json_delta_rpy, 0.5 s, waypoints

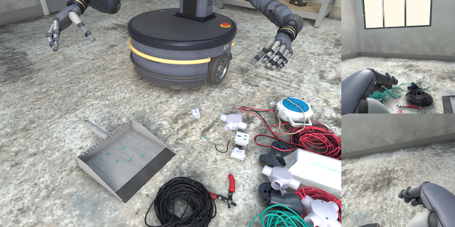R 578 -9 332, 22 72 -66, 96 -26 4, 96, tips 15 -12 123, 21 106 124, 4 106 125, -13 107 122, -28 104 102. L 216 481 275, 67 -34 -66, -71 -56 -43, 96, tips 15 12 123, 21 -106 124, 4 -106 125, -13 -107 122, -28 -104 102. Camera 973 707 628, -62 -49 -62, -63 78 1

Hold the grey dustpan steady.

{"left": {"grip": 0.77, "index": {"index_x": -5.5, "index_y": 0.0, "index_z": 0.0}, "middle": {"middle_x": 2.0, "middle_y": 60.1, "middle_z": -38.0}, "ring": {"ring_x": 2.0, "ring_y": 65.9, "ring_z": -32.6}, "little": {"little_x": 6.1, "little_y": 54.6, "little_z": -3.6}}}
